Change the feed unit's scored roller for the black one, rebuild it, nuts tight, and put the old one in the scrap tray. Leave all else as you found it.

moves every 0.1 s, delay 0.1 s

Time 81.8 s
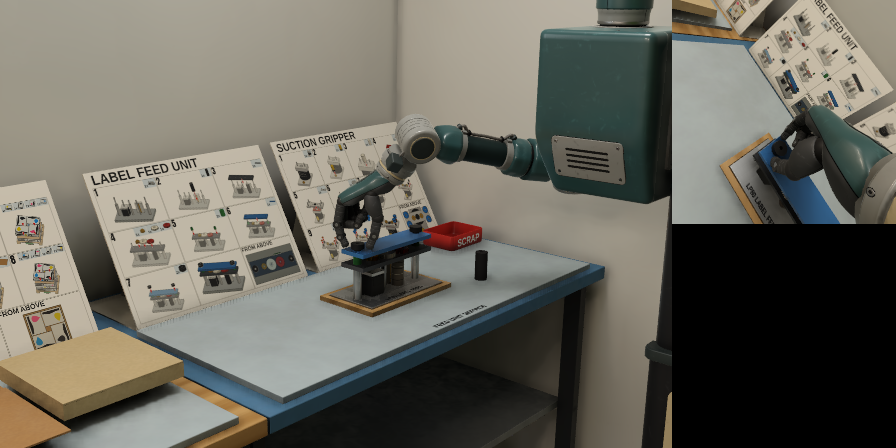C515 R509614649500600499407501536019t516523625i515570625m506543574r490539565l478540558e611580663

R500501499501558499500l501500501
R500501499500559499500
R501501498500550499500l500499501e459507471
R502500498501528499500
R502499499501510498500
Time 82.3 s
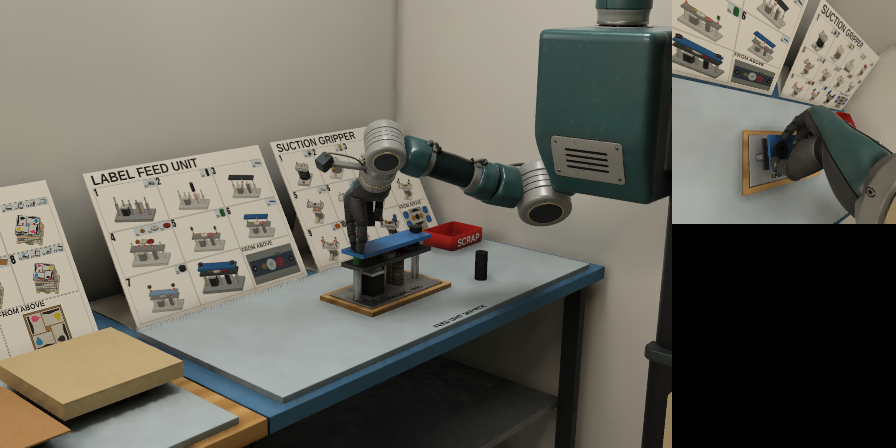C515 R508614648499600499485501599019t516523625i515570625m507543574r490540566l479539559e590589646

hold
hold
hold
R500500498501499500500t500502500i500498500
Rt500506500i500495500
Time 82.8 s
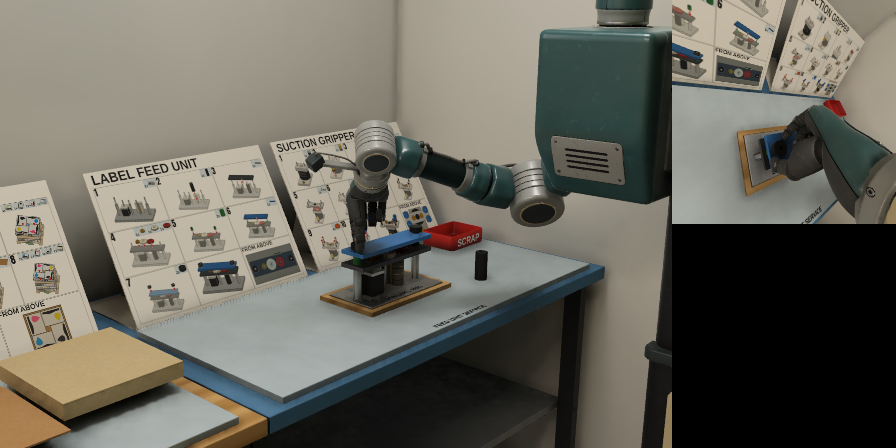C515 R509614649500600500489500599019t516523625i515570625m507543574r490540566l478539560e589588645

R501500499500498500500i500495500
R501500499500498500500t499505500i500495500
R501500499500498500500t499500500i500495500
Ri500497500
R500500499500499500500t500507498i501494498m500500499r500500499l501500499
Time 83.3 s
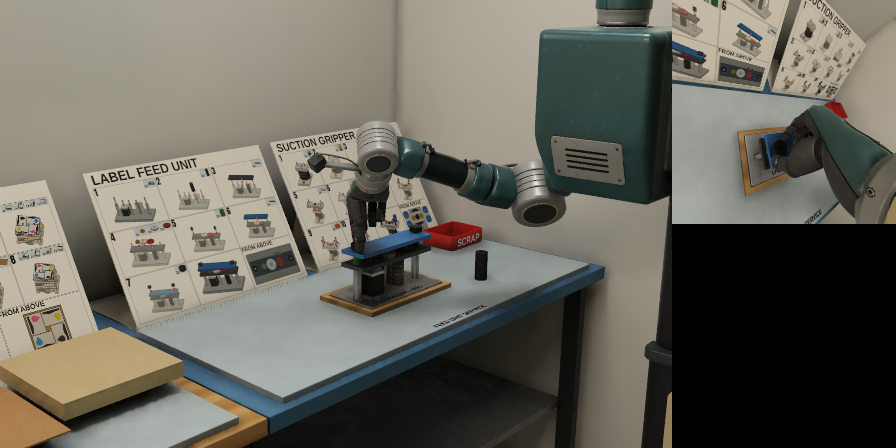C515 R509614649500600500486500599012t515528625i515565626m507543574r490540566l478539560e590589646

R500500498500495500500t501514496i501489496m500500497r500500497l501501497
R500499498501476500500t502518495i502485495
R499499498501455500500m500500497r500500497l501500497
R499498499500445500500m500500497r500500497l500500498e542485533
R499498498500443500500m500500497r500500497l500500498
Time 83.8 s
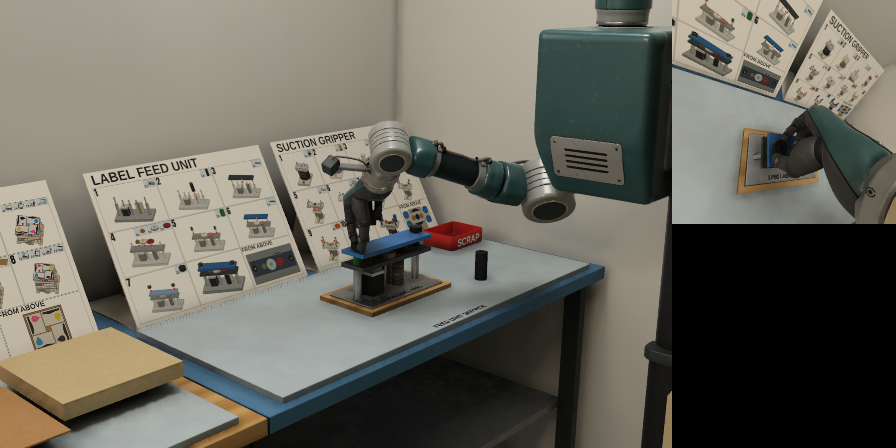C515 R509614649501600501446500584009t516530624i515564625m507544571r490540563l479539556e601586655

R499498498500442500500t500515495m500500497r500500497l500500498
R499497497500442501500
R499497497499444501500m500500497r500501497l500501498e518472523
R498497496499447501500e506461526
R498497496499450501500t501514496i503484495m500500497r500501498l500501498e495454525
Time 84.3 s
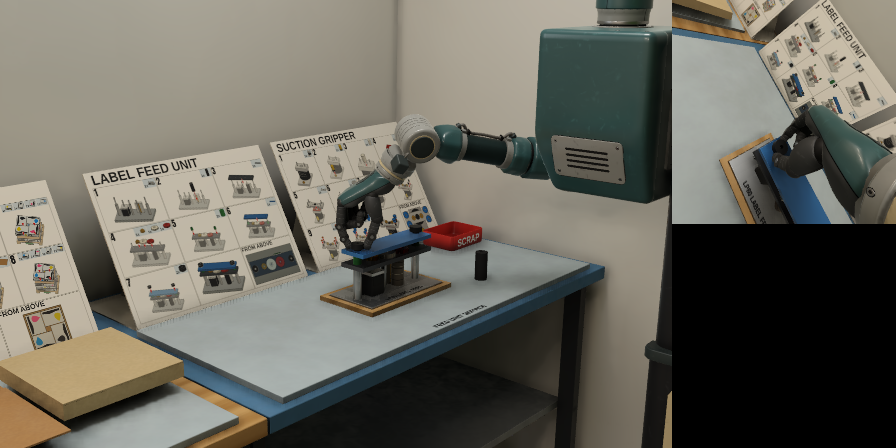C515 R509614649501600501400501498009t515530624i515564625m507544566r490541559l479540553e613571669

R499497497499453501500e486464516
R499497497500453500500m500501498r499501498l500501499
R500498497500451500500
R500498496499448500500
R500498496499445500500
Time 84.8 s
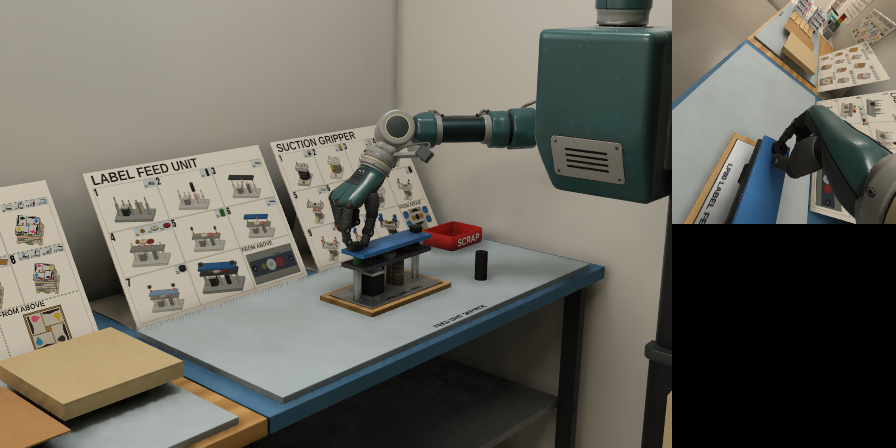C515 R509614649501600501430501428010t515529624i516563625m507545563r490542556l478541551e605562672

R500498496500443500500
R501499496501442500500i501487496r500501500e443484480
R501499496501447499500t500512497i501491497
R501498496500469499500t500504499i501498499r500500499
R501498497500496499500t499500500i501501500r500499500
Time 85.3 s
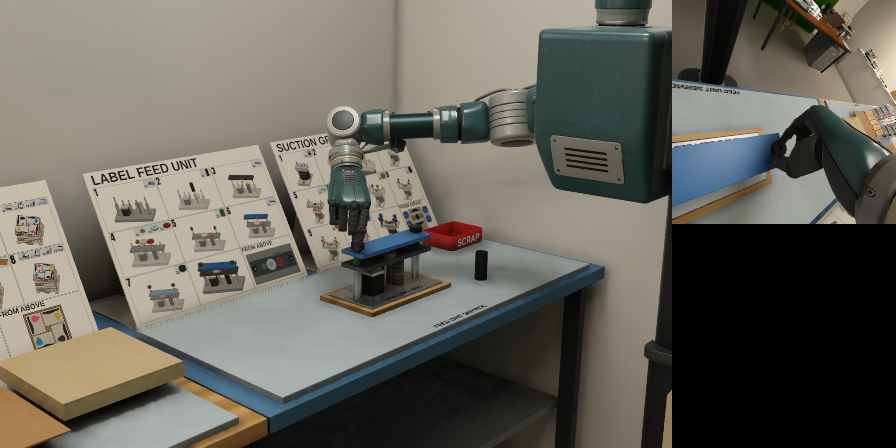C515 R508614648499600500527500404011t517528625i515562625m507545563r490543556l478542551e578556662

R501499498500525499500t498499499i500502500
R501499499500546499500i500502500
R501499500500556500500t499499499i500503500e551512521
R501499500500557500500t500498500i500505500m500499502r500500502l500499501
R501499499499555500500i499505500m500499506r500499504
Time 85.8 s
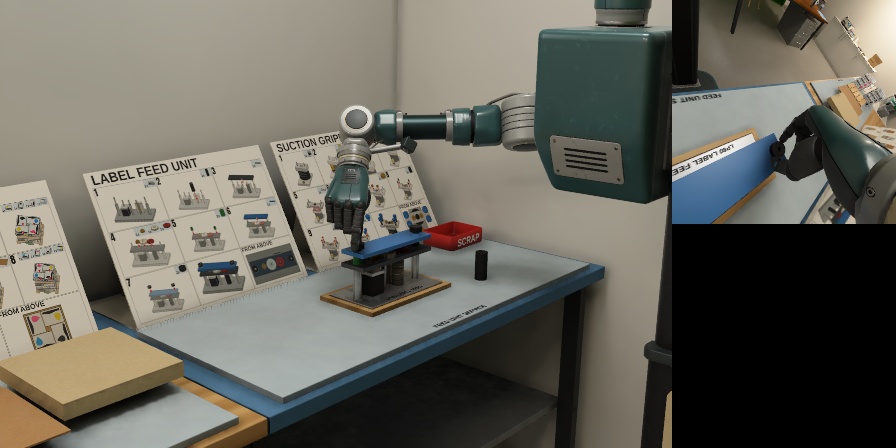C515 R508614648500600501466501406016t515524624i516565625m507545563r490541556l478541551e597561670

R501500499499552500500l501498505
R500500499500549501500m499500506r500499506l500500504
R501500498500547501500m499500505l501499503e525512499
R501500498500547501500t500501500m500500502r500500504l500500502e518531488
R501501499500550500500m500500502r500500502e509548475
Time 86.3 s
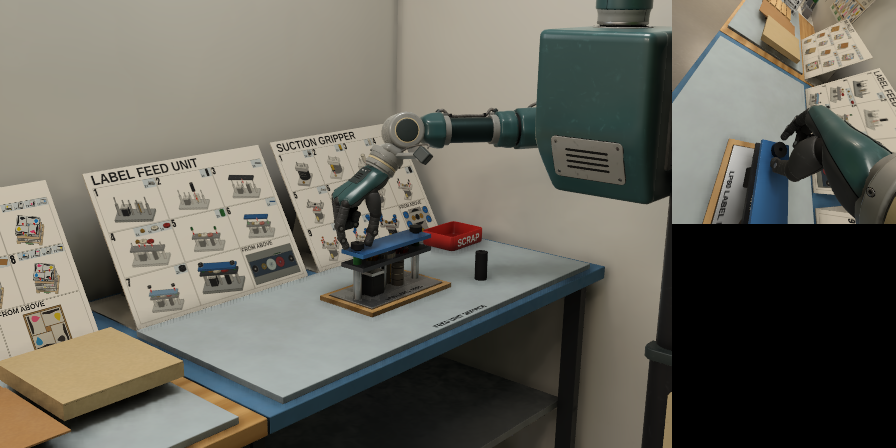C515 R509613648501600500406501467019t515523624i515570625m506543572r490540564l478540556e612567671

R500501500500554500500m500500502r500500502l500500502e499546472
R500500501500557500500
R501500501501557500500t500504500i500498500l501499502
R501500500501558500500t500505500i500497500
R501501499501558500500t500505500
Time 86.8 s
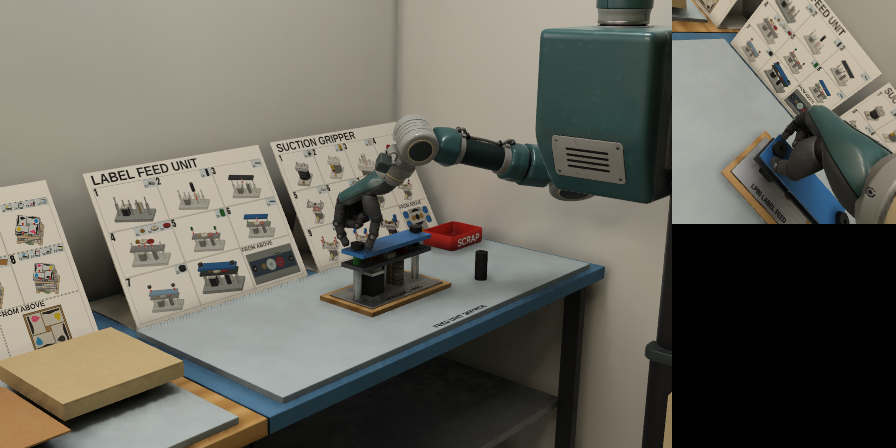C515 R509614648500600499414501551017t515524624i515570625m506543574r490540566l478539559e608582660

R501501499501558499500t500505500i500497500
R501500499501552499500t500499500i500497501e458508470
R501500498501532499500i500497501
R501500499501513498500i500495500
R502500500500501498500t500502499i500497499
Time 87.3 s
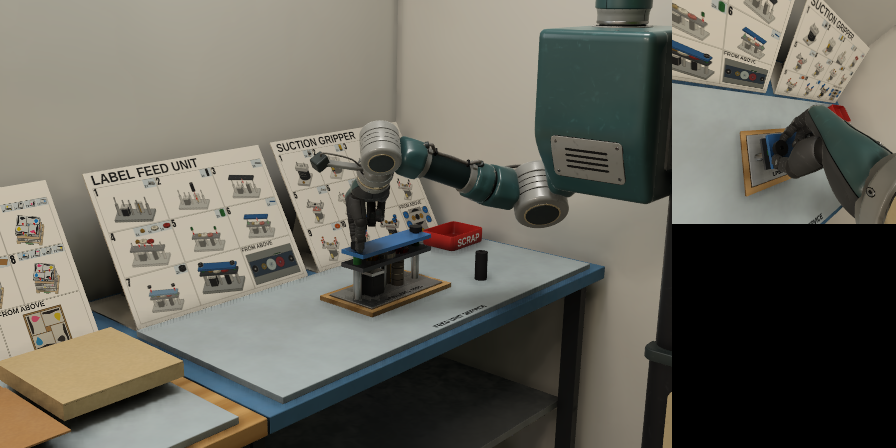C515 R508614648499600500486500599013t515527625i515566626m506543574r490540566l479539559e590589645

R501499499500490499500t501509498i501492497m500500499r500500499l500501499
R501499499501470500500t501513497i501488496m500500497r500500497l501500497
R500499498501452500500l501500497
R500498498500443500500t500512497i502488497m500500497r500500497l501500497e542485534
R500498498500442500500t499513496i502486496m500500497r500500497l501500497
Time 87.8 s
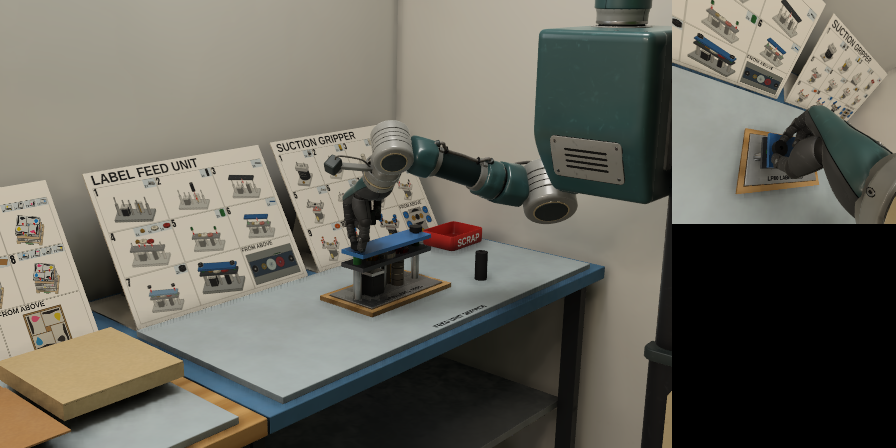C515 R509614649501600500443500582009t516529624i515564625m506543571r490540563l479539557e602586655

R499498498500442500500t500514496i503484495m500500497r500500497
R499498497500443500500t499514496m500500497r500500497l500500498
R499497498500444501500m500500497r500500497l500500498
R499497497499446501500m500500497l500501498e506464524
R499497497499449501500e495454525
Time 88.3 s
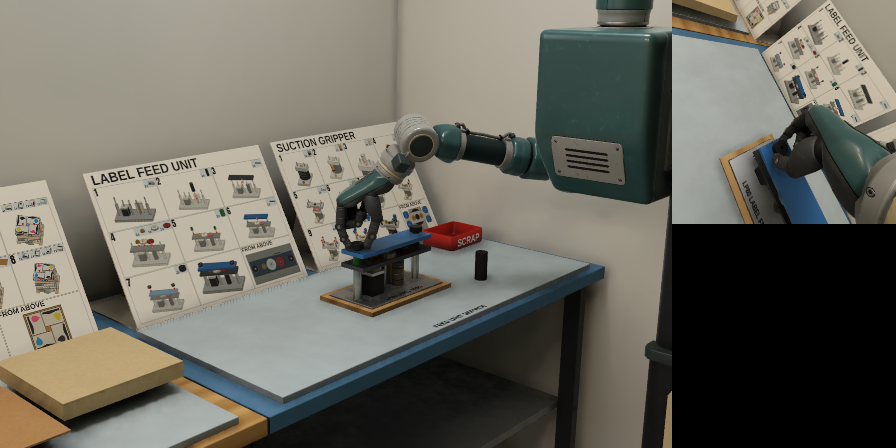C515 R509614648501600501400501494009t515530624i516563625m506544566r490540559l479539553e612573668

R499497498499452501500t502514496m500501497r500501498l500501499e485461517
R499498498500452501500
R499498497500449500500
R500498497500447500500m500501499r499501499l500501499
R500498496500444500500
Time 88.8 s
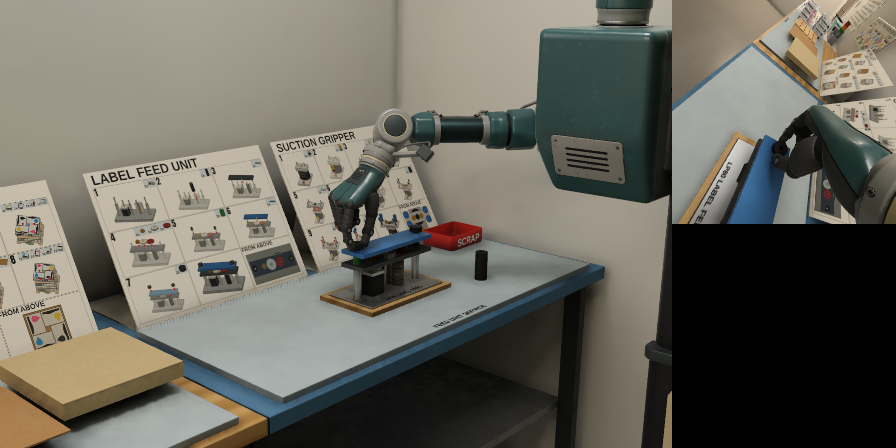C515 R509614649500600501442501418010t516529624i516563625m506545563r490540557l479540552e599562670

R500499496500443500500
R500499496500442499500i502486495r500502499l500501500e442483478
R501499496500452499500t499516495
R501498496500474499500
hold
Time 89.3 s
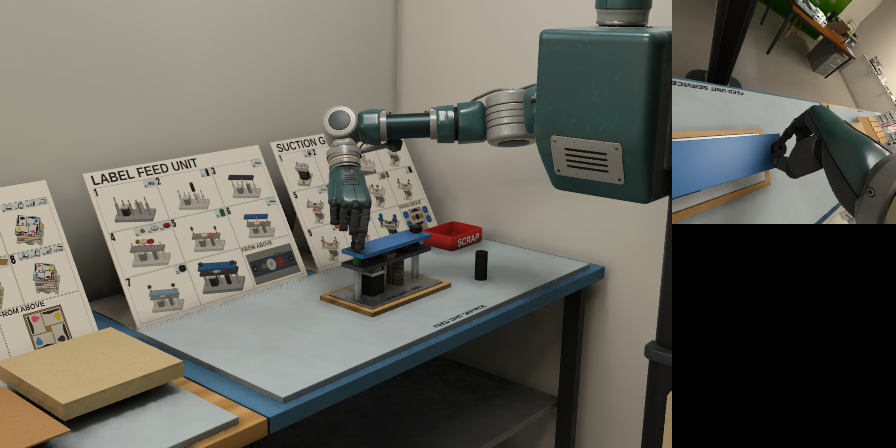C515 R509614648499600500525500403010t517528624i516562625m506545562r490542556l478542551e579557662

R501499497501498499500
hold
hold
R500499497500502499500t499509498i501493498
R500499498500508500500t500501500i500499500
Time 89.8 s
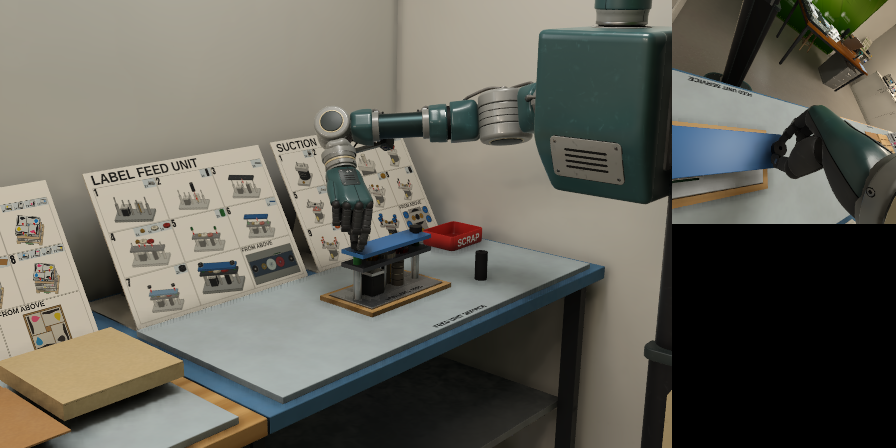C515 R509614648500600500532500405011t517528624i516562625m506545562r490543556l478542551e577556661

R501499499500526500500t500499500i500501500
R501499499500545500500t500499500i500501500
R502499501500555500500t500499500i500502500e551512521
R502499501500557500500t501498500i500502500
R501499499499556500500t501497500i500504500
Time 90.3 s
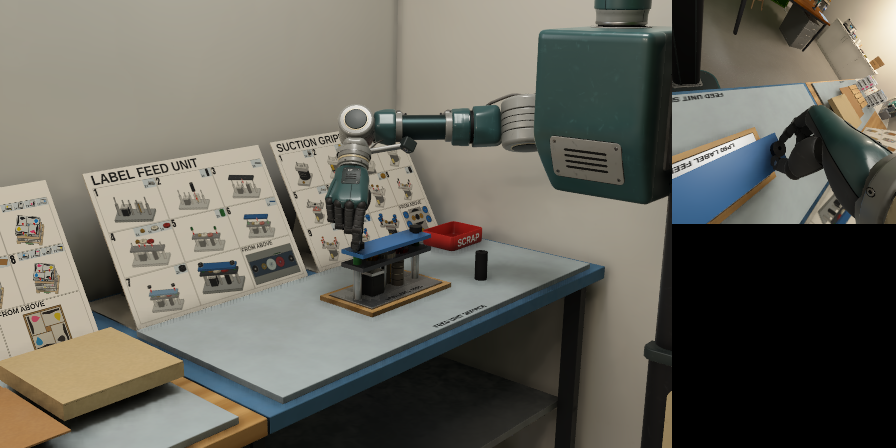C515 R508613649500600501478501402015t516525625i516565625m506545562r490543556l478542551e591560668

R500500498499554501500
R500500498499551501500m500500501
R501500497499549501500t499500500i499501500m500499505r500497503l500500503e526513499
R501500497500549500500i499501500m500499506r500498506l501498505e518534486
R500501498500551500500t498501500m500500506r500499505l501497505e508550474
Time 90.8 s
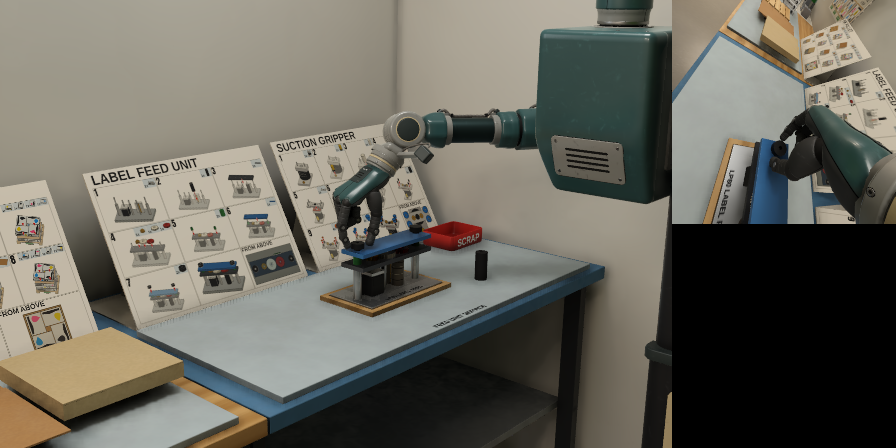C515 R509613648501600500405500468019t517523625i516569625m506545566r490541558l478542552e613568670

R500501500500554500500i500501500m500501504r500500503l501498504e497546471
R501501500501557500500i500501500m500500502r500500502l500500503
R500500500501558500500t500506500i500496500m500499505r500500505l500500503
R500501499501558500500r500500504
R500501499501558499500t500506500i500495500
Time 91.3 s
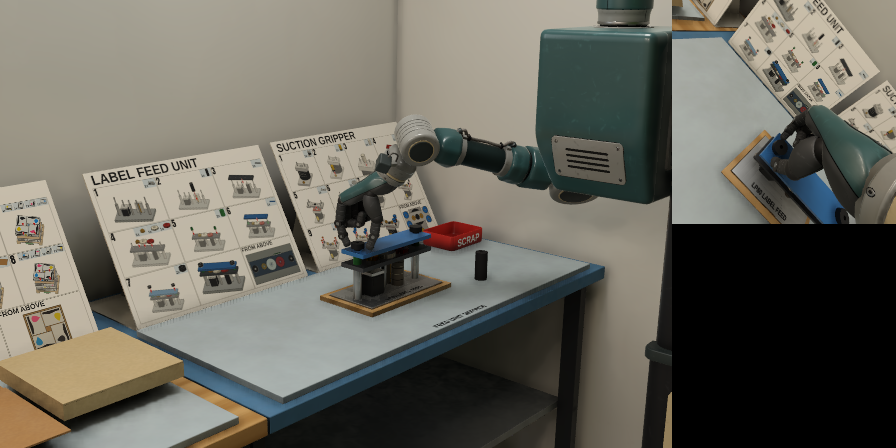C515 R509613648500600499415500553017t515525625i515569625m507544571r490540563l478540558e608584659

R501501499501558499500t500501500i500495500e454512467
R501500499501550499500t501504499i500497499
R501500499501530499500t501510497i501493498m500500498r500500498l500500499
Rt502516495i502488496m500500497r500500497l501500497
R502500499500500499500t503516495i502486496m500500497
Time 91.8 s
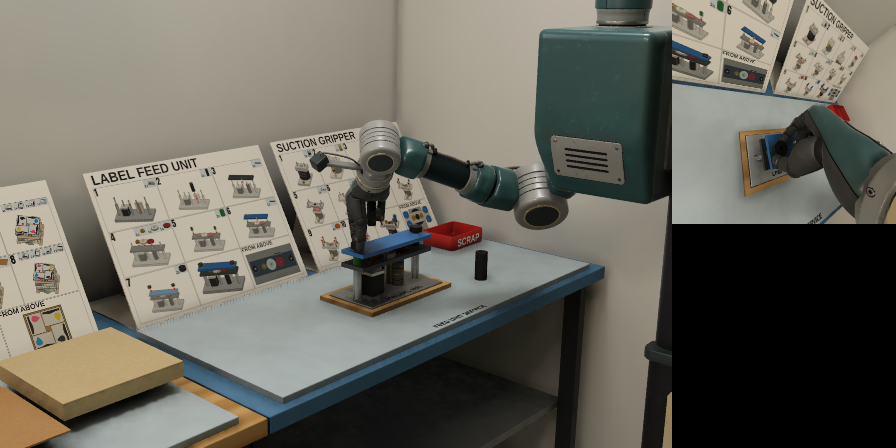C515 R509613649499600500487500599010t514529624i516564625m507544573r490540565l478539559e590590644

R501500499500488499500t503517495m500500497r500500497l501501497
R500499499501468499500m500500497r500500497
R500499499501451499500t502516496m500500497l500500498e538490531
R500499499500444500500t501516495m500500497r500500497l500500498
R500498499500442500500
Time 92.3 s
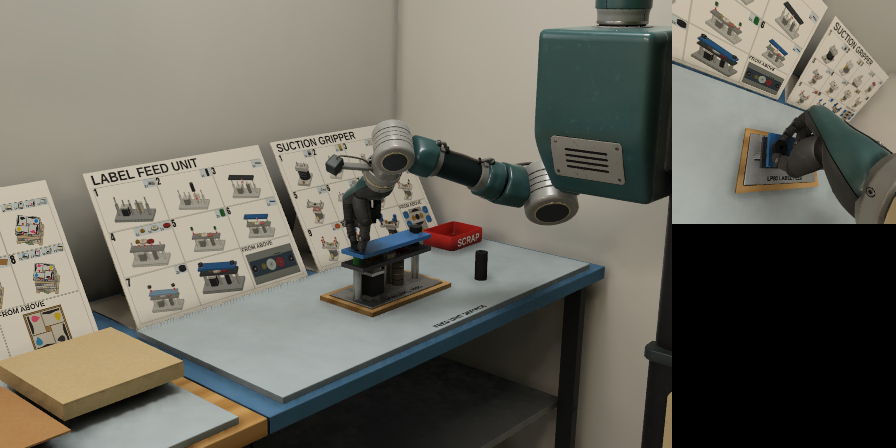C515 R509614649501600501441500581009t516530624i515564625m507544569r490540561l479540555e603586655

R500498498500442500500t499515495i502486495m500500497r500501497l500501498
R500498498500443501500e526473527
R500498498500445501500i502485495m500500497l500501498
R500498498500446501500t500514496m500500497r500501498e504463524
R499497498499448501500e493456524
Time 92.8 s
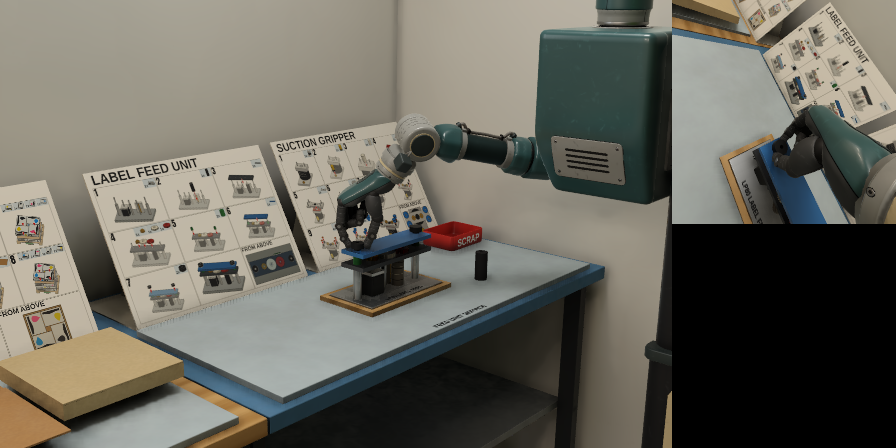C515 R509614649501600501400501493008t515531624i515565625m507544564r490541557l478541552e613573668

R499497499499451500500e484464516
R500498499500451500500m500501500r499502499
R500498498500449500500
R499498498499447500500
R499498498500445500500e449489487
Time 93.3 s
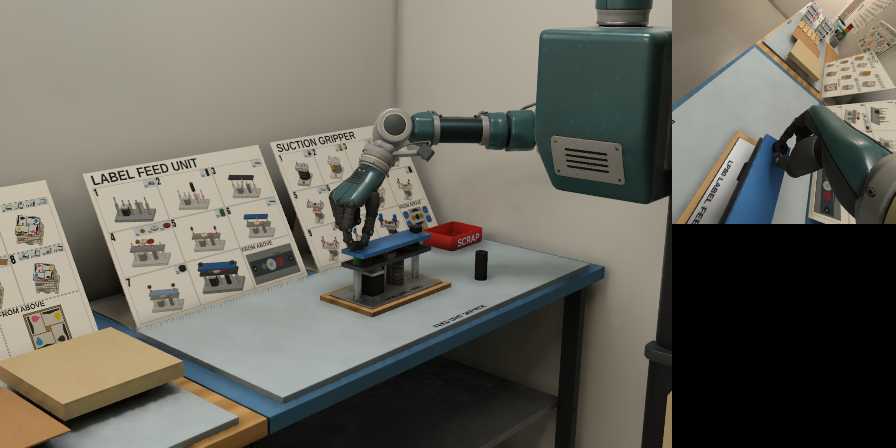C515 R509614649500600501444501417009t515531624i515564625m507545563r490543556l478541551e599563670

R500499498500443500500
R500499497501442500500
R500499497501455500500t499507498i501492498
R500499498501479499500t500501500i500501500
R501499498501509499500t499500500
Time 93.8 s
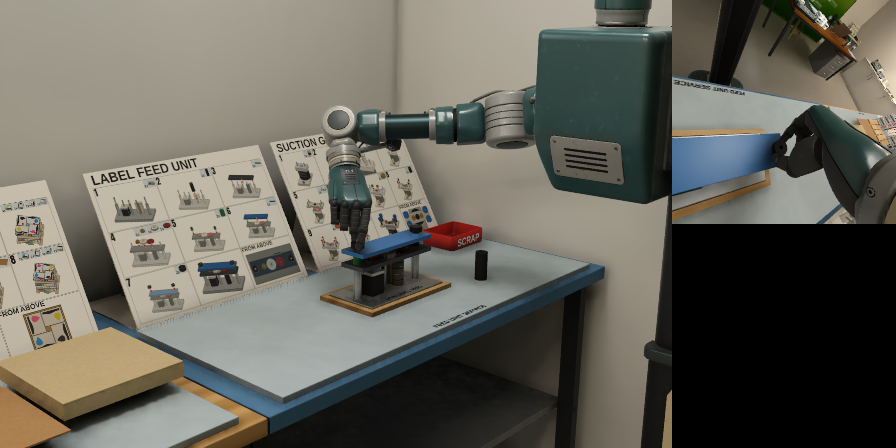C515 R509613649499600500529500404010t516529624i515564625m507545563r490543556l478541551e578557661

R501499499501535499500t499499500i500502500e530507515
R501499500500551500500t500499499i500503500
R501499500500557500500t501499499i500503500
R501499499500557501500t501497500i500504500e552509516
R500499498500555501500t500496500i500502500m500499503r500498502l500499502
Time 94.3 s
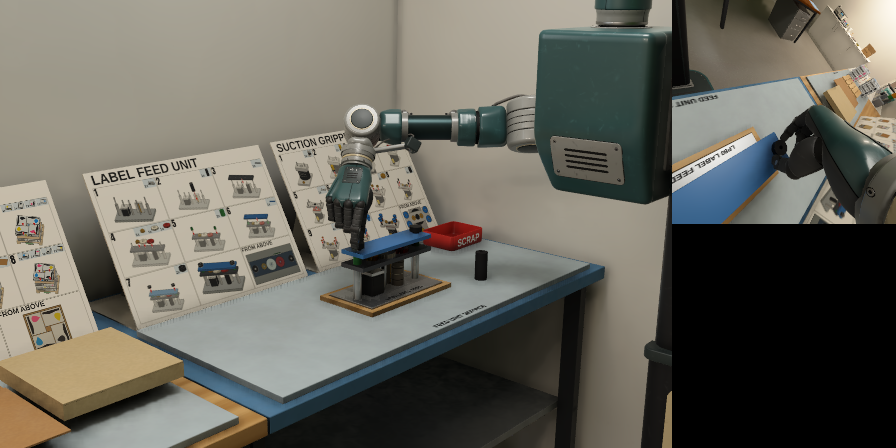C515 R509613649501600501459501409015t516527624i515568625m507545563r490543556l478541551e599562670

R500499498499553501500m500499507r500499504l501497503
R500500497499550501500m500498507r500498507l501498505e531509502
R500500497500548501500m499500506e522525492
R500500498500550501500m499500504r500500504e513545478
R500501499500553501500r500500502l500500502e503549471
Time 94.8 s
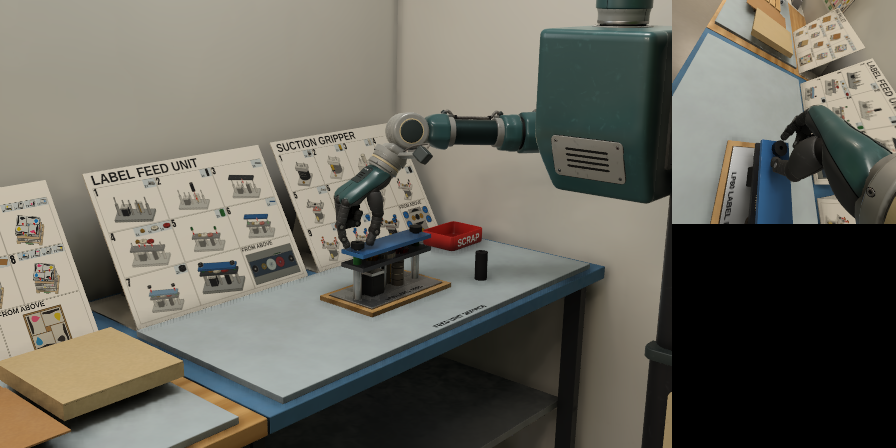C515 R509613648501600500405501468018t515523624i515570625m507543571r490541562l479539556e612566671

R500501500501556500500m500500502r500500502
R500500500501557500500t500501500r500499503l500500503
R499500499501557500500t500504500i500496500
R500500499501557500500
R500500499501558499500t500504500i500496500
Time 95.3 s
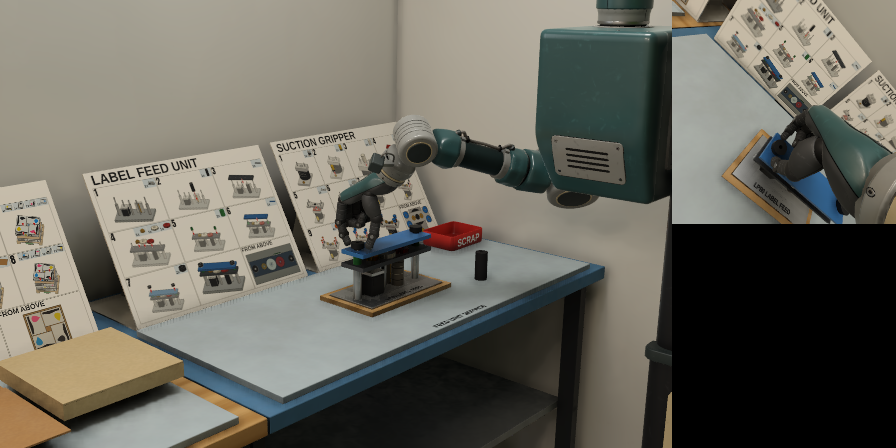C515 R509613649500600499428501569015t515525624i515568625m506543574r490540566l478539560e603587654

R501500498501557499500t500503500i500496500
R500501497501540499500t500499500i500496500
R500501498501519499500i500496500
R501500499500504499500t500502499i500497499
R502499499500496499500t501509498i501493498m500500499r500500498l501500498
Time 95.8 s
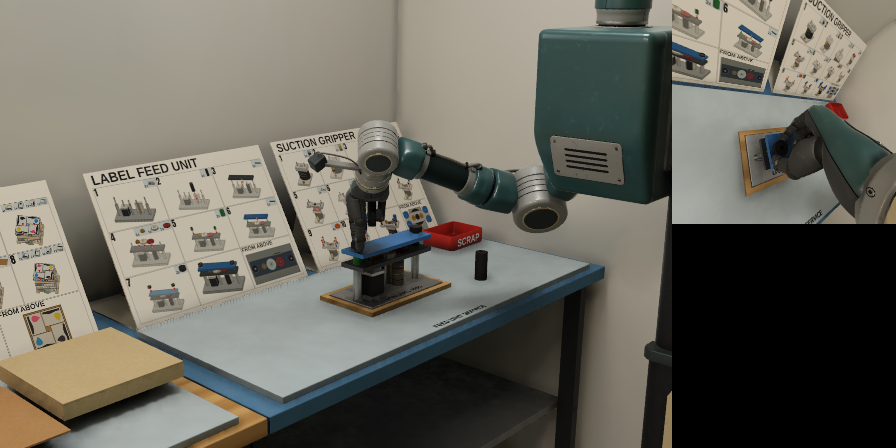C515 R509613649499600500487500599013t515526624i515565626m506543574r490540566l478539560e590591643

R501499498501478499500t501513497i501489496m500500497r500500497e517495517
R500499498501458500500r500500497l501501497
R500499499500446500500t500512497i502487496m500500497r500500497
R500498499500442500500t500513497i502486496m500500497r500500497l501500497
R500498498501441500500m500500497r500500497l500500498e538478532
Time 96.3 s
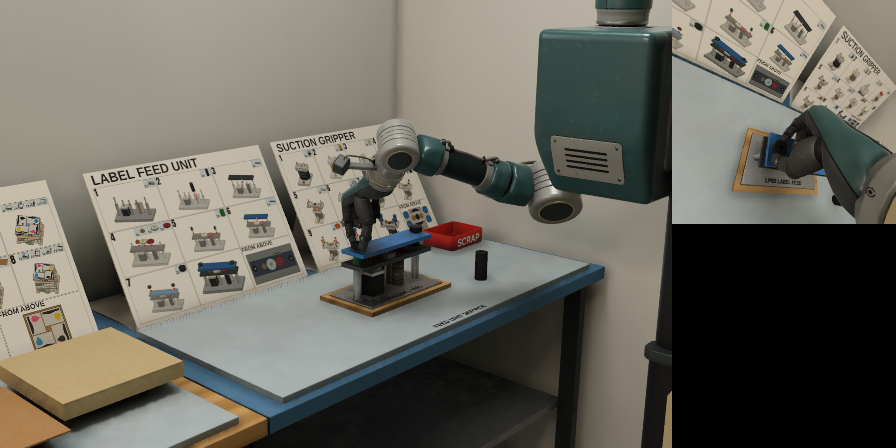C515 R509614649501600500433501574009t516530624i515564625m506543570r490540563l479540557e605586655

R500498498500442501500m500500497r500500497l500500498
R500498498500444501500m500500497r500501497l500500498
R500498498500446501500
R500498497500447501500t499512496i503484495m500500497r500501497l500501498e499464522
R500498498499450500500e489462520
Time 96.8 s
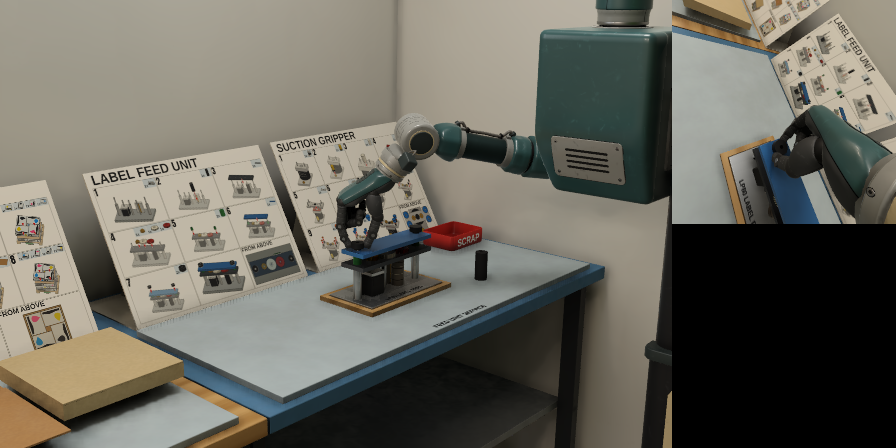C515 R509614649501600501401501484009t516530624i515564625m506544566r490541558l479540553e612572668

R500498499499451500500
R500498499500449500500m500501499r500501499l500501499
R500498498500446500500
R500498498500444500500
R500499498500442500500t501510498i502487496m500501499r499501499
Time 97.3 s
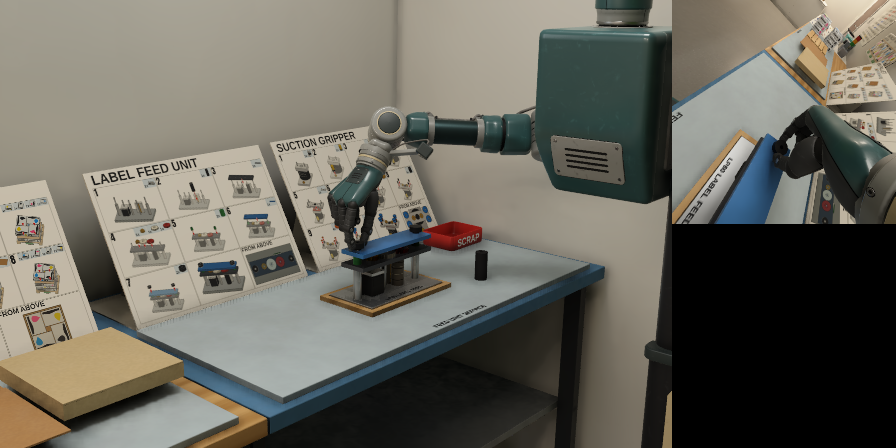C515 R509614649500600501454501411009t515530624i516564625m507544563r490542556l478542551e596564668

R500499498500442500500t500508498i501489497
R500499498500448500500t500507498i501491497
R500499498501468499500t500509498i501490497r500501500
R500499499501488499500t500511497i502488496
R501499499501498500500t499514496i502488496
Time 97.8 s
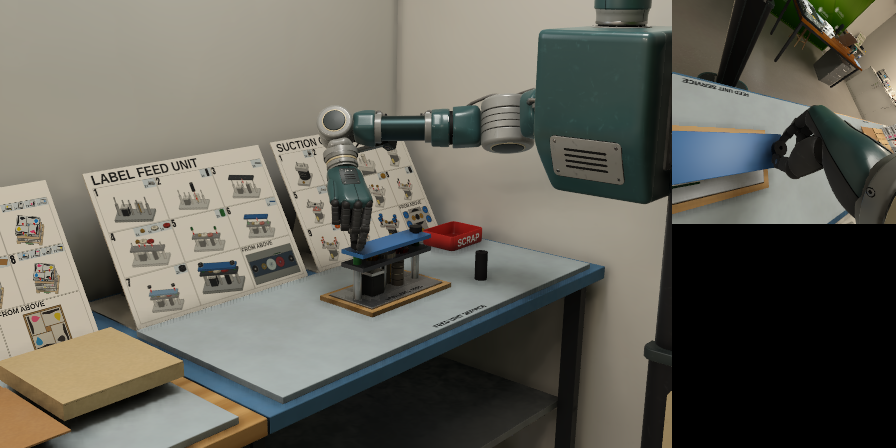C515 R509613649500600500531500405011t516529624i515563625m507545562r490543556l478542551e577559660

Rt499512497i502489497
Rt499506498i501493498
Rt500503499i501496499
R500499499500502500500t500501500i500499500
R500499499500509500500t501500500i500500499e506498505
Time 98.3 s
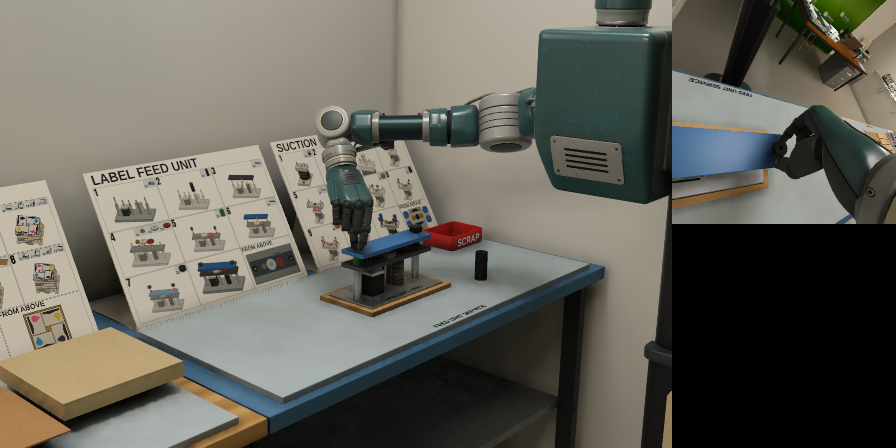C515 R509613649500600500532500405011t515528624i516564625m507545562r490543556l478542551e577559660

R501499499500528500500t500499500i500501500
R501499500501546500500t500499500i500502500
R502499500500555500500t500498500i500502500
R501498499499557501500t500497500i500503500
R500499498499556501500e549509512
